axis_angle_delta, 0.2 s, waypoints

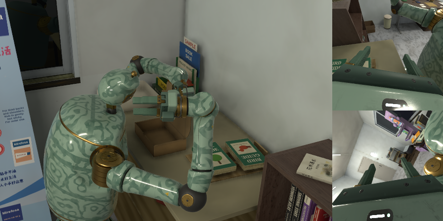R 230 -289 1296, -100 9 1, 5 63 -78, 72. L 450 64 1070, 0 -89 -45, -99 7 -13, 92. Base. Camera 152 -1435 1877, 13 88 -46, 99 -14 2

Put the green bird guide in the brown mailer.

right position: 4.5 6.3 -3.6; rotation: -0.48 -0.41 -0.77 18.7; gripper: 6.7
left position: 5.3 -1.3 0.5; rotation: 0.32 0.54 0.78 13.4; gripper: 8.4
base: 0.0 0.0 0.0
